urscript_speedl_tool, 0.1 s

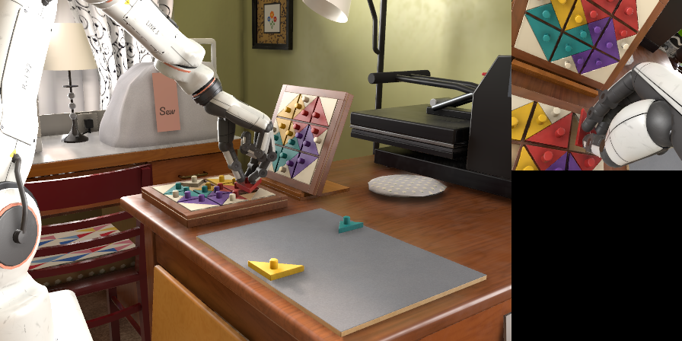R -23 298 1149, 2 100 2, 97 -2 26, 2, tips 22 55 176, 34 76 178, 9 79 178, -14 60 80, -31 60 72. Camera 371, 0 24 97, 100 0 0

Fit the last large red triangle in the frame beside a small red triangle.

speedl(in_tool([0.010, -0.005, 0.022, -0.02, 0.09, -0.26]), a=5)
rq_move(255)
set_thumb([0.009, 0.017, 0.000])
set_index([0.000, 0.000, 0.000])
set_middle([0.000, 0.000, 0.000])
set_ring([0.000, 0.000, 0.000])
set_little([0.000, 0.000, 0.000])
